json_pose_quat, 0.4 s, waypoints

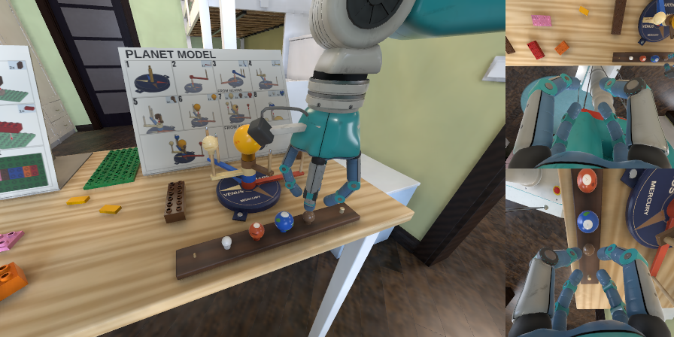R 383 -91 69, 1 0 -100, 90 -44 0, 31, tips 0 -22 123, 22 0 123, 0 22 123, -22 0 123. L 310 203 317, -1 0 -100, 90 -43 0, 37, tips 0 25 123, 25 0 123, 0 -26 123, -25 0 123. Base. Head 0 31. Camera 168 0 241, 86 0 -51, 0 -100 0
{"right": {"position": [0.383, -0.091, 0.069], "rotation": [0.001, 0.849, 0.529, 0.003], "gripper": 0.031, "thumb": [0.000, -0.022, 0.123], "index": [0.022, 0.000, 0.123], "middle": [0.000, 0.022, 0.123], "ring": [-0.022, 0.000, 0.123]}, "left": {"position": [0.310, 0.203, 0.317], "rotation": [0.000, -0.845, -0.535, 0.003], "gripper": 0.037, "thumb": [0.000, 0.025, 0.123], "index": [0.025, 0.000, 0.123], "middle": [0.000, -0.026, 0.123], "ring": [-0.025, 0.000, 0.123]}, "base": [0.000, 0.000, 0.000], "head": [-0.001, 0.538]}

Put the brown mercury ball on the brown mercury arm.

{"right": {"position": [0.380, -0.090, 0.030], "thumb": [0.000, -0.022, 0.124], "ring": [-0.022, 0.000, 0.124]}, "left": {"thumb": [0.000, 0.026, 0.123], "index": [0.026, 0.000, 0.124], "middle": [0.000, -0.026, 0.124]}}
